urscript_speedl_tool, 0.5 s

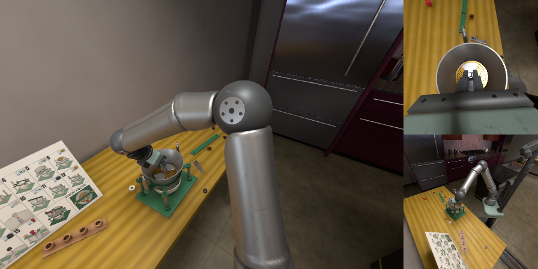R -158 521 478, 30 85 43, 83 -1 -56, 10. Base. Camera 703, 0 62 78, 100 0 0

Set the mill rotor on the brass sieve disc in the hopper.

speedl(in_tool([-0.003, 0.000, 0.007, 0.00, 0.00, 0.00]), a=5)
rq_move(255)
set_base([0.000, 0.000, 0.000])
